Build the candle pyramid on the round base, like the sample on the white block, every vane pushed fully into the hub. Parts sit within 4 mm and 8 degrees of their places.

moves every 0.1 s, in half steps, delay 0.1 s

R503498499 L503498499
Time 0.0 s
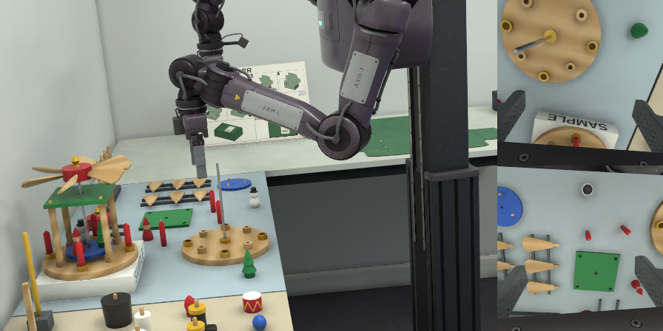C515 R470587740500600500517500401110e524492784 L463606647500600500517500401110e541584613

R501498498500496500500
R499498497501492503500
R493496496501484503500
R487494494503472503500
R483496493503466503500
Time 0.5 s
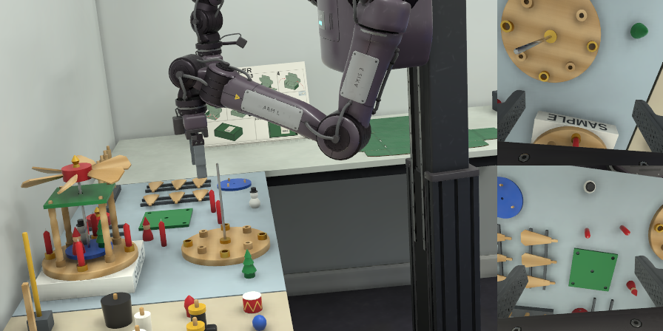C515 R468586739498600501530502405110e522489782 L463606647500600500517500401110e541584613

R480496491503464505500
R479496493504464506500
R481494494505464504500
R482494492505464504500
R480494491505464504500
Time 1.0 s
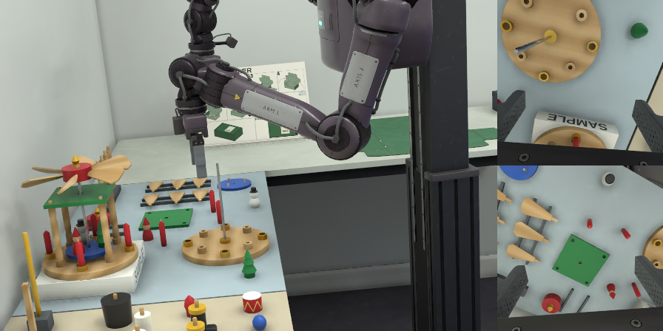C515 R462586738494600504561507421110e517483778 L463606647500600500517500401110e541584613

R479496493505464504500
R481496494505464504500
R480494491505464504500
R480494491507464504500
R482496492508464502500
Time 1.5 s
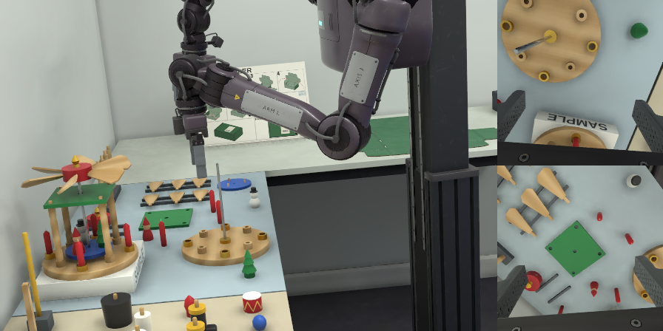C515 R455585736489599506584513448110e512479773 L463606647500600500517500401110e541584613

R482496492508464502500
R479496493508464502500
R481494494508466502500
R485494493506472502500
R491496495504482501500
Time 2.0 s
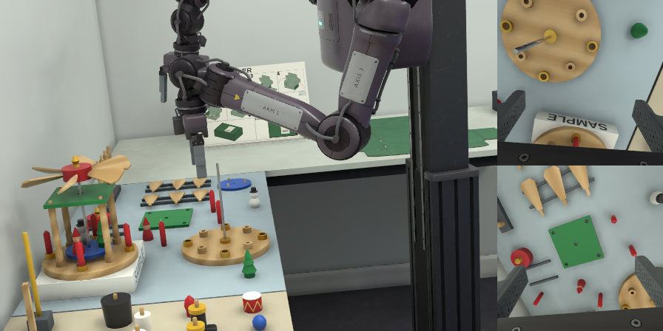C515 R449584734485598509596517479110e508475768 L463606647500600500517500401110e541584613

R497498497502490501500
hold
hold
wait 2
R505496497
hold
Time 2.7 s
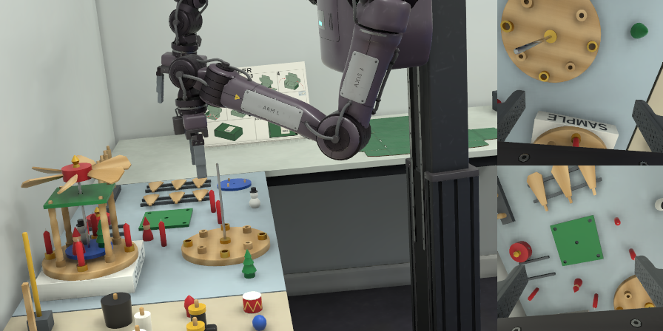C515 R449584734485598509597517483110e508475768 L463606647500600500517500401110e541584613

R505496497
hold
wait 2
L501498498
L494496500498502506500
L482492503496508511500
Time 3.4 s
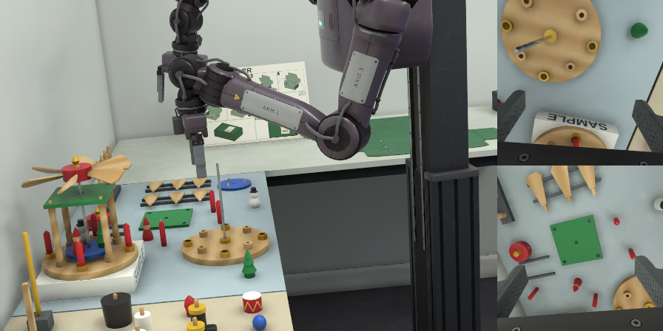C515 R449584734485598509597517483110e508475768 L462606647499600499516499401110e540584612

L469484505494512517500
L456478511494516525500
L446472516492522531500
L438462524490528537500
L433454533489534541500
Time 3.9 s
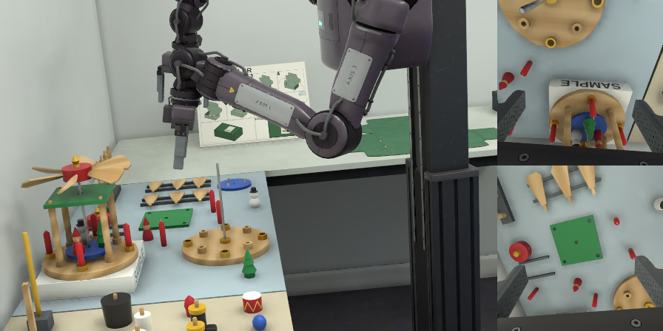C515 R449584734485598509597517483110e508475768 L449599652473596495498494400110e533581608

L433450544488540544500
L435444557489546547500
L443442568489552547500
L454446578488558544500e449464469
L469454583485562541500e443454463
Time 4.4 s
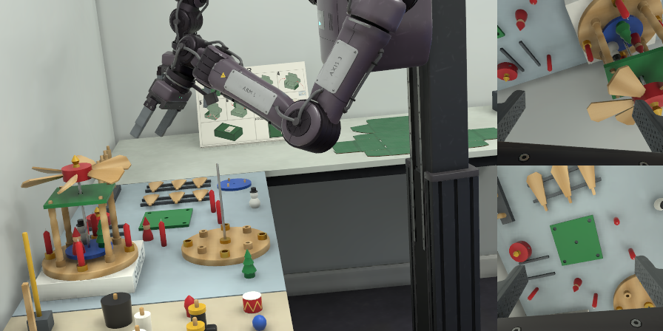C515 R449584734485598509597517483110e508475768 L431585669435575507460473412110e521574599

L487466580482566536500e445448457
L504482573482568530500e448442454
L518502556479568520500e448434452
L522516528477562512500e452426453
L518518495477550505500e457420451
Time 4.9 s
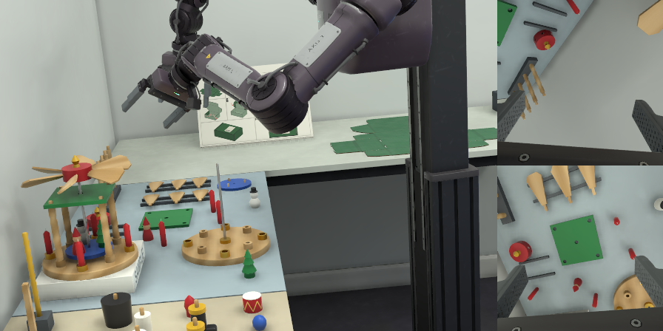C515 R449584734485598509597517483110e508475768 L432582686431563537428446457110e506557586

L512518468477538501500e463412450
L510522444477530495500e471408453
L506524422474524490500e477404453
L505522401473516485500e486406458
L506516382473510481500e496408459
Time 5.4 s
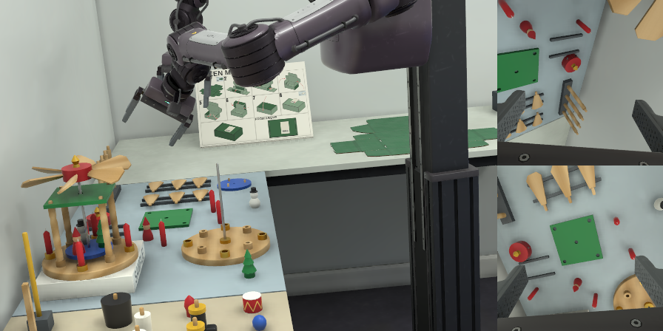C515 R449584734485598509597517483110e508475768 L433589669446576537417445492110e500531572

L507510368473504479500e504406461
L510504356474496477500e510408461
Re495504496 L514492351477488474500e517412466
L519482351481484475500e525418468
L526474355483480476500e530422472
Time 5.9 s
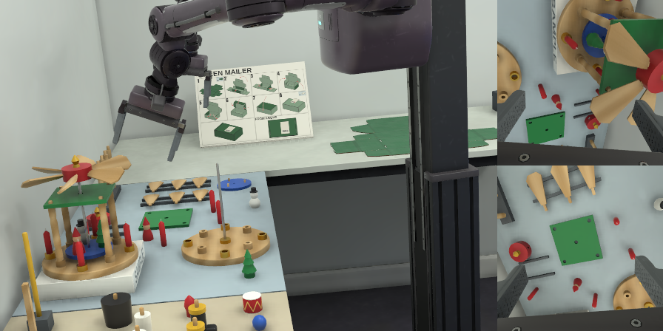C515 R449584734485598509597517483110e509475768 L436589629464592516407464498110e505506560

L532466361485476474500e533430475
L537462373489474475500e534440479
L541460385492472479500e535446482
L545460399494472479500e535454484
L545460413497472482500e531460487
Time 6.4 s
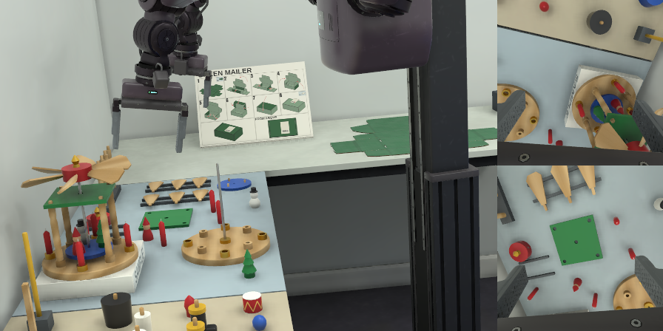C515 R449584734485598509597517483110e509475768 L446578595484599500404484476110e516490553

L543462426499474485500e531466489
L543466438500476485500e525472493
L539470452502478488500e523478495
L533474462501482490500e518482497
L529480469501486492500e513488498
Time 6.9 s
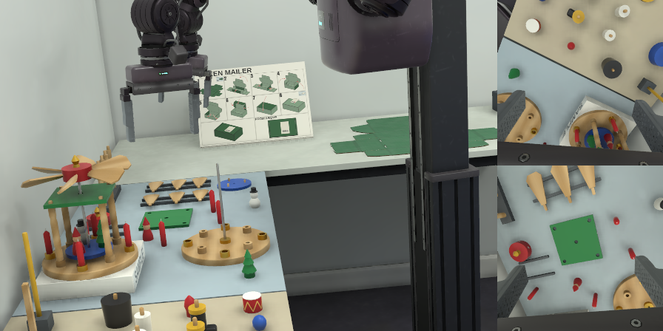C515 R449584734485598509597517483110e509475768 L457570579497600499411497455110e525482549

L521484480502488494500e509490499
L515490486501492496500
L508494494501496498500
hold
hold
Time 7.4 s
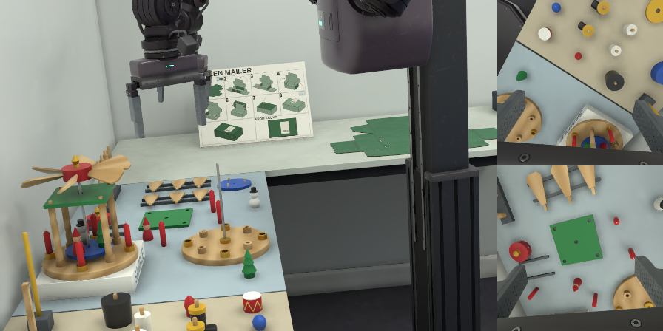C515 R449584734485598509597517483110e508475768 L460567576500600500414500449110e528481548

hold
L503498499
hold
R503498503
R502496507499502502500
R502494513501504503500
R502492520501506503500e504494499
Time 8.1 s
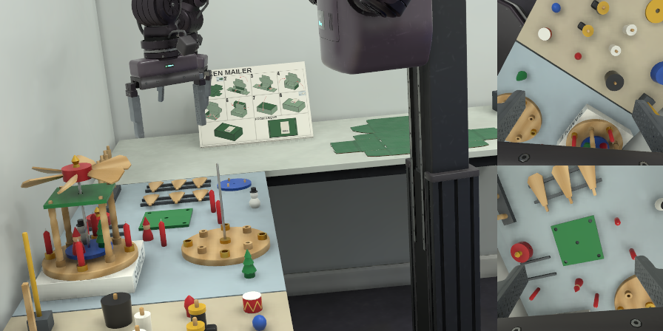C515 R449583735484598510597518482110e510475769 L460567575500600500414500449110e528481548

R502490526501508503500e510494501
R503488530501508503500e515498507
R504486535499510502500e518500510
R504486539499512504500e519500512
R506488542501512504500e521502513
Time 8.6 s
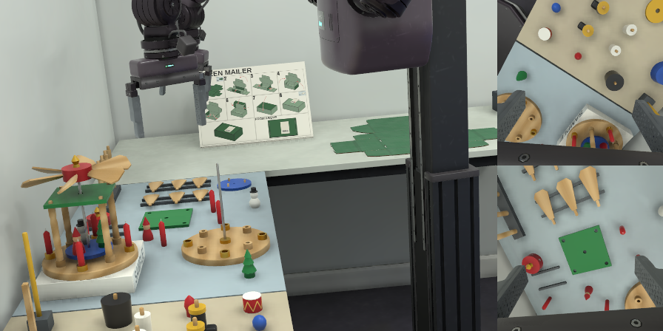C515 R449580744482598511594520473110e516475772 L460567575500600500414500449110e528481548

R507488542501514504500e523504514
R511488544499516504500e526506517
R513490544497516503500e530508518
R516494543497516503500
R519498540497514503500
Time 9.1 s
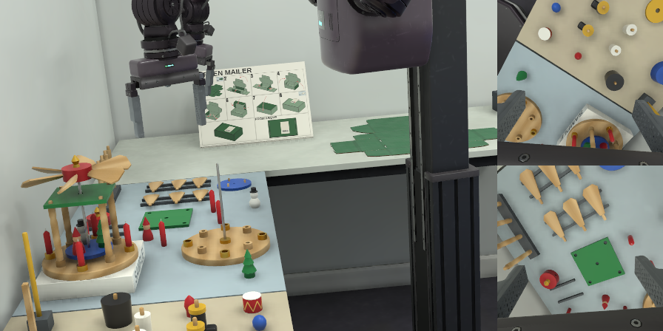C515 R452578756481597512588523459110e525477778 L460567576500600500414500449110e528481548

R521500534495514503500e531522522
R522504530493516502500e529528522
R522508524491514501500e527530521
R522514517491512501500e525536521
R522518509491512501500e521540519
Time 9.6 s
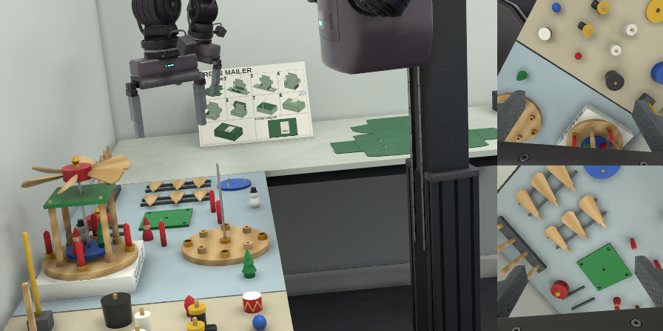C515 R457580764480598507582521446110e535484784 L460567576500600500414500449110e528481548

R521520500490510499500e519546521
R518522491488508498500e513548519
R516526484488506498500e509554518
R514526475488502498500e502554513
R510524468488500498500e497550510
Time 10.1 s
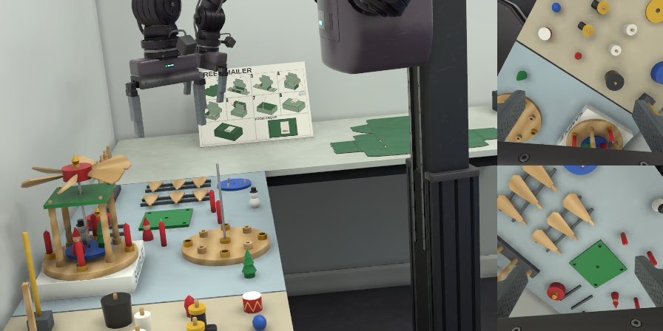C515 R461588761482598497578513439110e540496789 L460567576500600500414500449110e527481548

R507524460489498496500e489552509
R504522455489496496500e485552508
R501518452490492497500e478544503 L503500499
R498516449492490498500e472542502
R498514449492490498500e470538501
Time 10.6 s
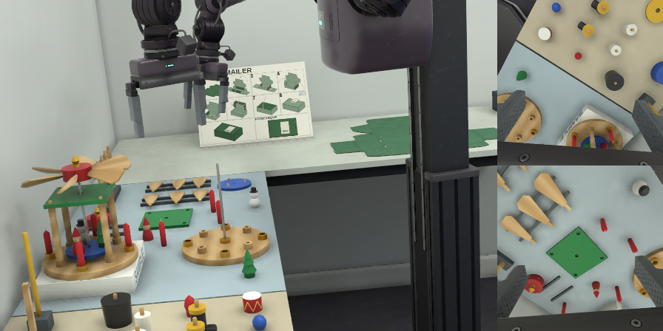C515 R461594749485598486582504442110e536508790 L460567576500600500414500449110e527481548

R496508448494488498500e466532495
R495504450498486499500
R496504455500486500500
R493500458500486500500e461520492
R493496464503486499500e457506488 Le495496503
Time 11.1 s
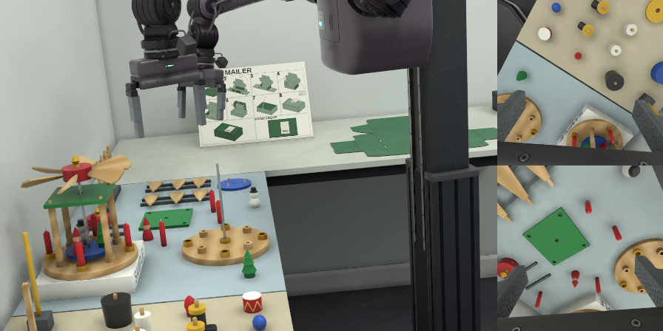C515 R458596736488598482588502453110e527515788 L460567576500600500414500449110e527481548

R491492468506486500500e457500488
R488488471508484502500e454494485 Le497500503
R490488478508484502500e461490485 Le499500504
R492488485510486501500e466490487
R492486491512488502500e465486485
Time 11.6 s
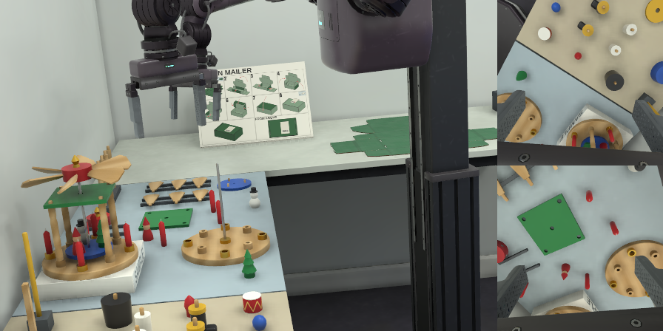C515 R455593729490599488594506466110e518513785 L460567576500600500414500449110e528480548

R491484495511490504500e469480486 Le495496503
R490484499510490503500e473478487 Le497500503
R491484503512490502500e473476485
R492482506512492502500e478478489
R491482508511494504500e481478488
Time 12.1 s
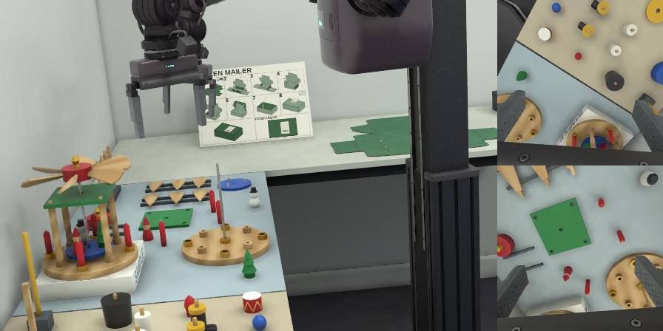C515 R452589730488599498596511476110e512508782 L460567576500600500414500449110e528480549

R493484508511494504500e483478488
R494484511510496503500e487478489
R494486511508498502500e487482489
R495486509508498502500e487484489
R498488508508498502500e489482490
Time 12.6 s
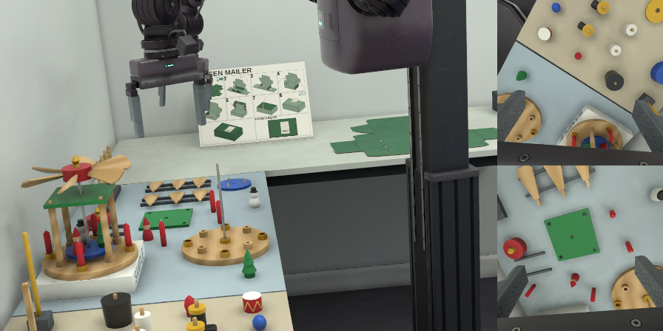C515 R450586733486599506597515481110e509502780 L460567576500600500414500449110e528480549

R498490508506498502500
R500492506504498501500
hold
R502498501
hold
hold
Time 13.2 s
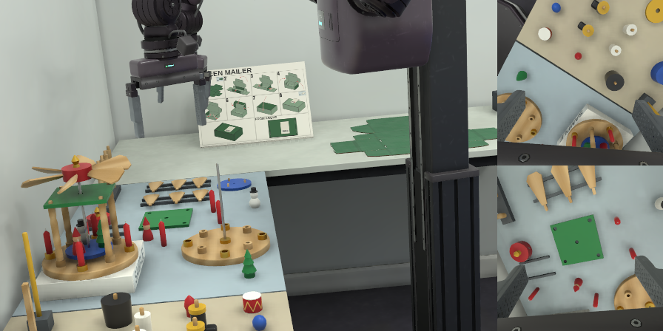C515 R449584734484598509597517483110e509501780 L460567576500600500414500449110e528480549

hold
R503504499 L503504499e493510502
R504518499e493514496 L503518499e493524502
R504534499e493528496 L503536499e493536502
R503544499e493536496 L503546499e493542502
R500542500e493538496 L503544499e493542502
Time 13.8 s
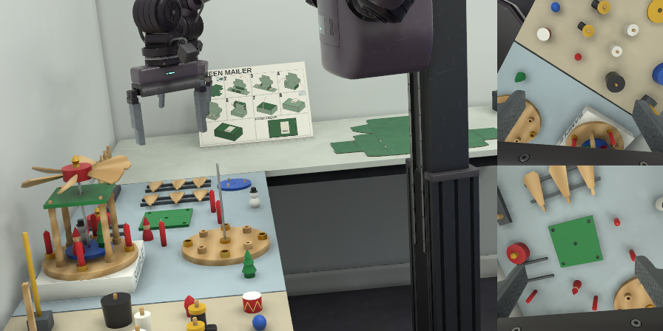C515 R449590734485598509597517483110e509507780 L460573576500600500414500449110e527487548

R502536501e493536496 L504538499e494538504
R503532499e495534496 L504532501e494538504
R503524499e495534496 L504526501e496536505
R504512501e495520496 Le496520505
R503500499e495504496
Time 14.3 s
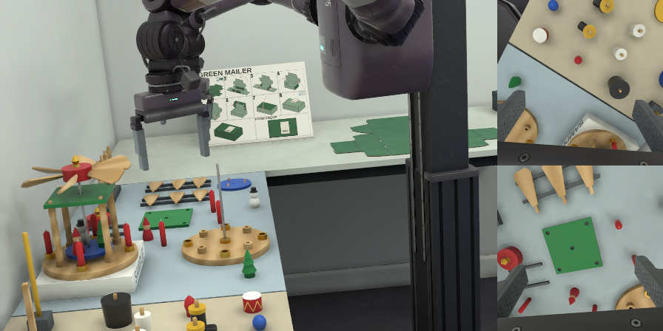C515 R449600734485598509597517483110e509516780 L460583576500600500414500449110e528496548

hold
hold
hold
R506508506504496501500
R511518510505490504500 L503500499
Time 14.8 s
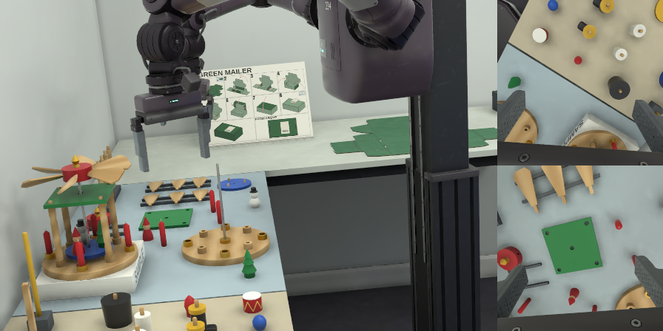C515 R449600734484598510597517484110e509516780 L460583576500600500414500449110e528496548

R517530518510484507500
R523542526513478511500
R527546528515472511500
R525546527519470512500
R524546529520472511500e523528514
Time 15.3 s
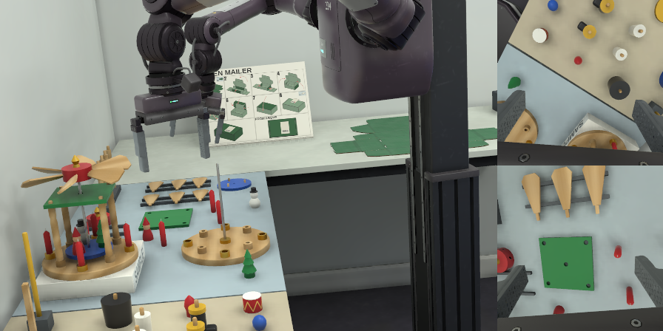C515 R454612741472594518596527509110e516523784 L460583576500600500414500449110e528496548

R524544529520474509500e529532514
R526542531522474509500e536534514
R529544533524472510500
R533544536524474510500
R533542540522476509500
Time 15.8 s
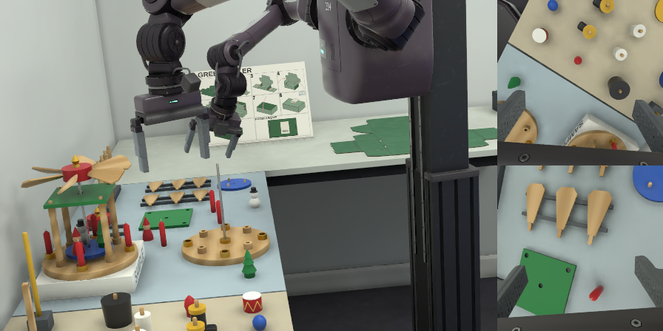C515 R462624750458586529587529539110e528531788 L460583576500600500414500449110e528496548

R537538543521478507500e571504514
R535532543519478506500e567490509
R535530543519480506500e551482504
R535528547518480504500e529476501
R536528551518480504500e508478501
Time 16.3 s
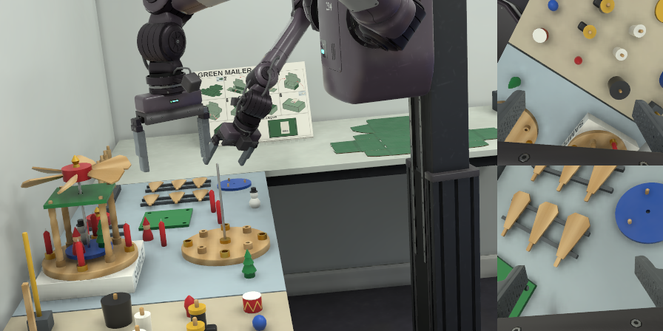C515 R471634763448578535576523560110e544528791 L460583576500600500414500449110e527496548

R540530557519480506500e488484498
R548532568521476507500e477492499
R547534570524474504500e468506496
R540530565528476505500
R526524548526478504500
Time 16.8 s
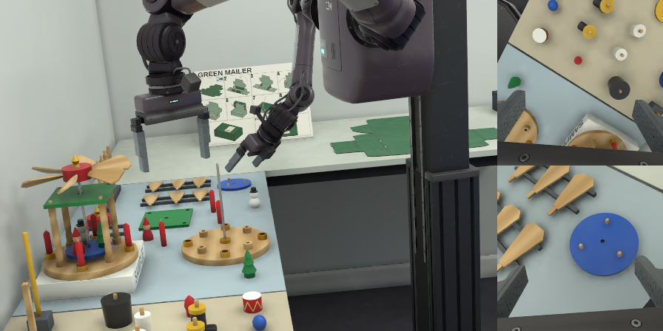C515 R483644781438568539560510579110e538528790 L460583576500600500414500449110e527496548

R510518533524478504500
R499514523520484504500
R489514515
R489512509504500501500
hold
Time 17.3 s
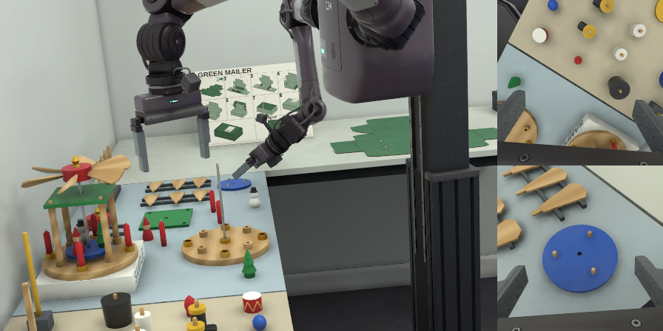C515 R482648787432561540551500586110e532535789 L460583576500600500414500449110e527496548

R503498499500500500500
hold
hold
R493506502
R483516507
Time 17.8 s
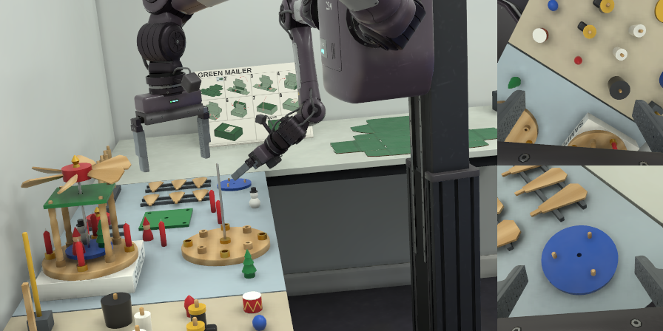C515 R482649788432561540550500586110e532536789 L460583576500600500414500449110e527496548

R475524511
R472528514
R475526513
R479518512
R484512510
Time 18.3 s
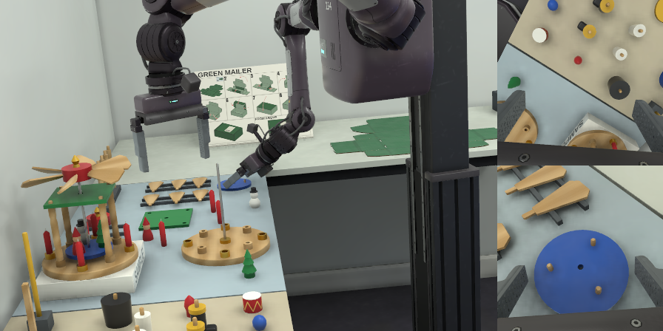C515 R474656791432561540550500586110e528540788 L460583576500600500414500449110e527496548

R489508507
hold
R500500500
hold
R503498499500500500481
hold
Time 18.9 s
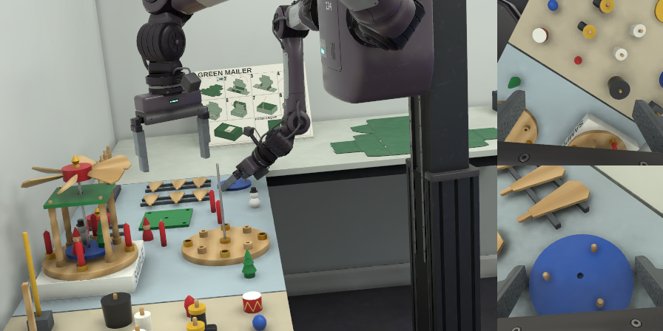C515 R473658793432561540550500586110e527541787 L460583576500600500414500449110e527496548

hold
hold
hold
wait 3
R503484497501500498500
R501466496506498496500
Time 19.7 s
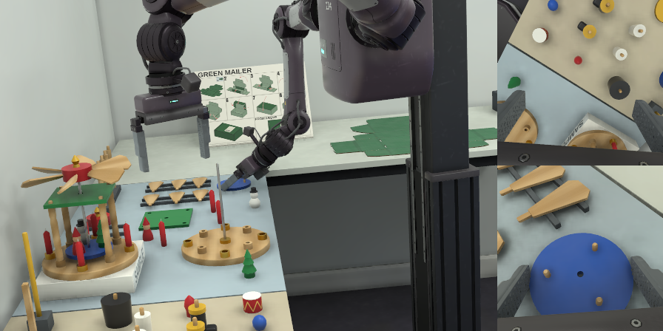C515 R473658793432562540550500586102e528540788 L460583576500600500414500449110e527496548

R501446492514494490500
R501432484522490484500
R496428465526488479500
R492432447526488477500
R487442429523486476500
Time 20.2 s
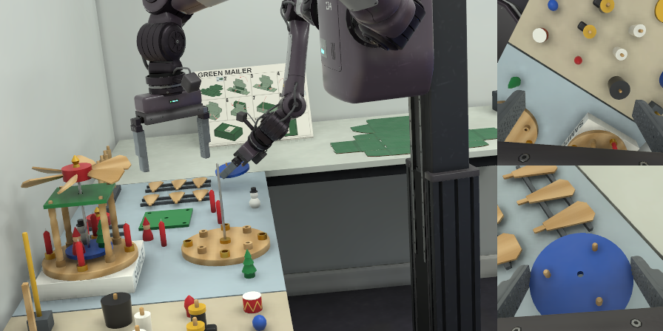C515 R472641787438564546542477588102e537528790 L460583576500600500414500449110e527496548

R486454418515484473500
R490464421506482475500
R492472426499480477500
R494476429495478475500
R496478427491476474500
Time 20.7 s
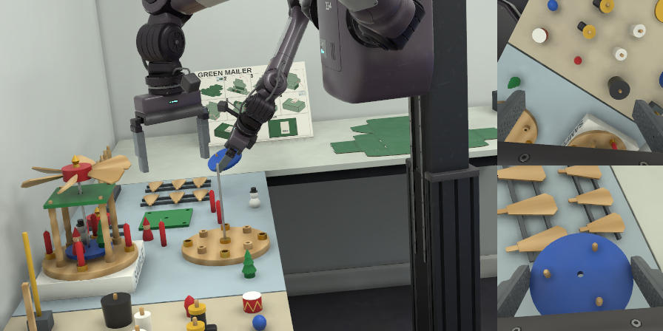C515 R468631766446574541518462591102e540526790 L460583576500600500414500449110e527496548

R498480428490476474500
R498482428488476473500
R497484432487474475500
R499484432486474479500
R501482433485472481500
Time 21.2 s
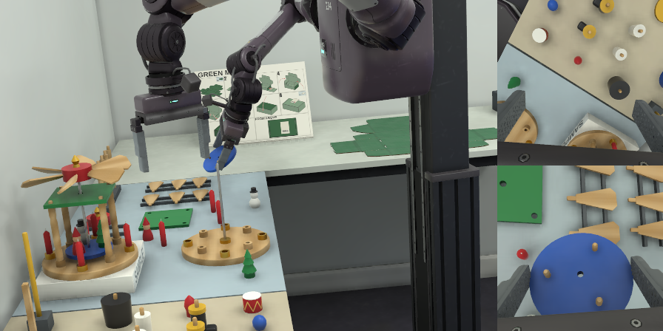C515 R466625746458588520487472595102e533529790 L460583576500600500414500449110e527496548

R500482435485470482500
R497482438484470484500
R496482440483470486500
R497482442483468488500
R499484445482468490500
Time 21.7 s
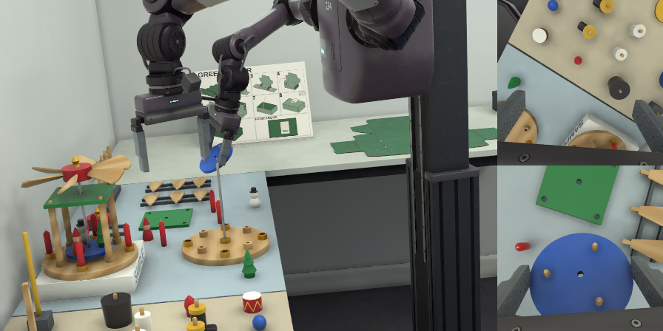C515 R465620728470595496457491590102e528531788 L460583576500600500414500449110e527496548

R498482449483468493500
R499482451483468494500
R498484453482466498500
R499484458481466500500
R500484460483468501500
